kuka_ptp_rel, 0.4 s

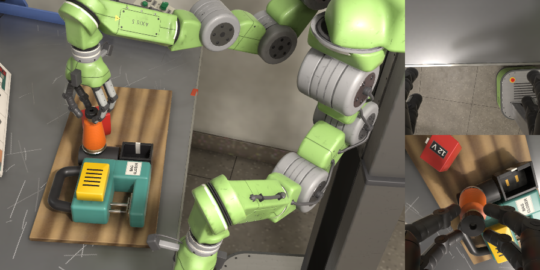R joints -27 34 66 12 120 148 -11, 572 50 178, 0 0 -100, -92 38 0, 26, tips 19 -21 147, 18 21 147, -18 21 146, -18 -21 147. L joints 50 -32 78 80 118 162 148, 340 449 87, 20 0 -98, -8 -100 -1, 126, tips 18 74 147, 18 -74 147, -18 -74 147, -18 74 147. Torso joints 735. Base. Camera 339 1061 1008, -2 -75 -66, -100 -3 6

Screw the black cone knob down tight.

R: PTP_REL {A1 -0.03, A2 -0.20, A3 0.40, A4 -0.48, A5 0.48, A6 -0.77, A7 -49.58}
R: GRIP(26.2)
L: PTP_REL {A1 -0.01, A2 0.12, A3 -0.30, A4 0.15, A5 0.12, A6 -0.13, A7 0.12}
SET_torso({t1 0.8})
